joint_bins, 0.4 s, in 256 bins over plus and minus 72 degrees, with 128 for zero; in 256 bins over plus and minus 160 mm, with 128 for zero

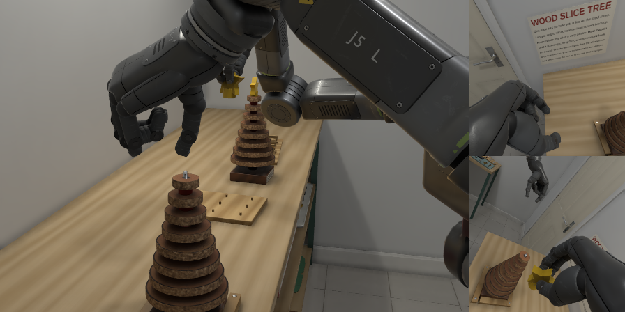R joints 78 43 -24 112 91 -93 7, 433 -161 315, 16 22 -96, 57 77 27, 9, tips 15 36 124, 23 60 125, 6 59 124, -11 43 56, -22 42 50. L joints 97 49 -59 90 86 -81 44, 552 200 292, -4 -40 -92, -100 9 0, 20, tips 15 -22 124, 15 -71 126, 7 -43 74, -10 -40 66, -22 -39 60. Torso joints 265. Base. Camera 542 736 432, -12 -95 -27, -99 13 1

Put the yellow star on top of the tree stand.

129 127 127 127 128 127 128 0 128 128 128 128 128 128 128 128 128 128 128 128 128 128 128 128 128 128 128 128 128 128 53 128 128 128 128 128 128 128 128 128 128 128 128 128 128 128 128 128 128 128
